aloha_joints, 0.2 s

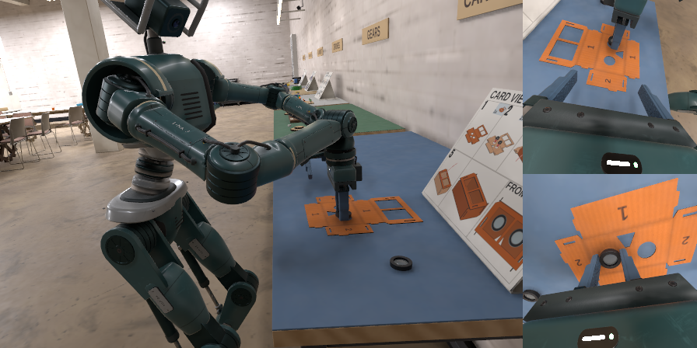R joints 63 29 -68 91 -114 97 -132, 488 -123 20, 1 1 -100, -14 99 1, 35. L joints 73 48 -93 102 -62 33 -53, 468 45 66, 11 -81 -57, -99 -14 0, 110. Torso joints 394. Base. Camera 460 -893 357, -19 94 -29, 98 17 -9
[1.278, 0.830, -1.616, 1.772, -1.091, 0.574, -0.924, 1.00, 1.096, 0.502, -1.193, 1.584, -1.989, 1.687, -2.304, 0.32, 0.394, 0.000, 0.000, 0.000]

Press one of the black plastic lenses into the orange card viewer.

[1.275, 0.829, -1.616, 1.770, -1.090, 0.573, -0.927, 1.00, 1.099, 0.497, -1.156, 1.596, -1.987, 1.730, -2.303, 0.00, 0.395, 0.000, 0.000, 0.000]
